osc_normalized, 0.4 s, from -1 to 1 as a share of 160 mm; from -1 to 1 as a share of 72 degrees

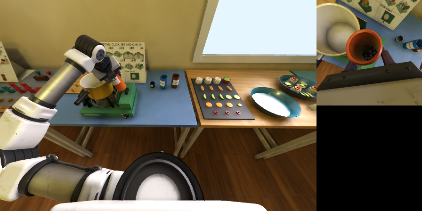R 721 237 234, 53 9 -84, 57 -78 27, 58. Base. Head 0 50. Camera 247 0 567, 64 0 -77, 0 -100 0

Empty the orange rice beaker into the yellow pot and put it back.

[-0.030, 0.048, 0.049, -0.334, 0.033, 0.001, 0.07, 0.000, 0.000, 0.000, 0.000, 0.000]
